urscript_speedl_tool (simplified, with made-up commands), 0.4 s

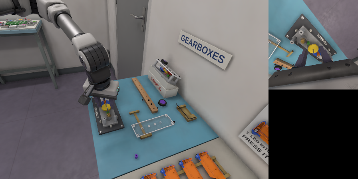R -92 393 383, 3 99 17, -99 1 16, 43. Base. Camera 444, 3 63 78, 100 -5 0

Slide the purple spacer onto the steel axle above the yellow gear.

speedl(in_tool([0.054, -0.061, -0.074, -0.04, 0.06, -0.18]), a=5)
rq_move(204)
set_base([0.000, 0.000, 0.000])
